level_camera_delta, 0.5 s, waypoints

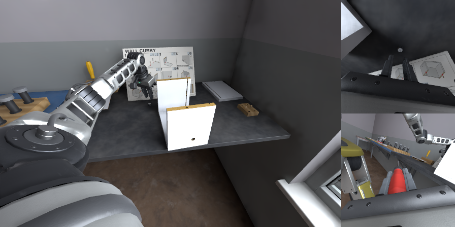R 72 407 39, -90 -9 42, 40 -54 74, 27. L -118 351 662, 15 96 23, -85 0 52, 25. Base. Head 46 35. Camera 1215, 0 58 82, 100 0 0

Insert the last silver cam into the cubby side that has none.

R500500500500500500490 L499545500 B500500500 E500500
